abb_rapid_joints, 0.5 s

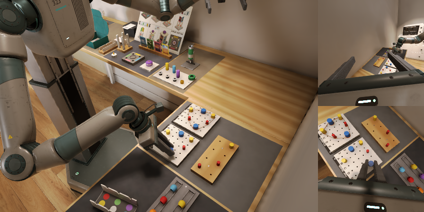R joints 24 38 -36 116 -144 80 20, 598 -210 49, 45 22 -87, 43 -90 0, 21. L joints 41 45 -9 89 115 -75 127, 677 288 404, 33 -92 -19, -94 -33 -4, 128. Torso joints 783. Camera 787 -663 719, -32 67 -67, 92 38 -7
T_ROB_R: MoveAbsJ [23.9,37.8,-36.0,116.2,-143.8,80.1,20.0], vmax, fine, tool0;
T_ROB_R: g_MoveTo 20.5;
T_ROB_L: MoveAbsJ [40.9,45.1,-9.4,89.4,114.8,-74.6,127.0], vmax, fine, tool0;
T_ROB_L: g_MoveTo 128.0;
Set_torso [783.2];

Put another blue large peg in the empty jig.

T_ROB_R: MoveAbsJ [22.8,37.4,-36.4,114.9,-144.8,78.2,19.5], vmax, fine, tool0;
T_ROB_R: g_MoveTo 0.0;
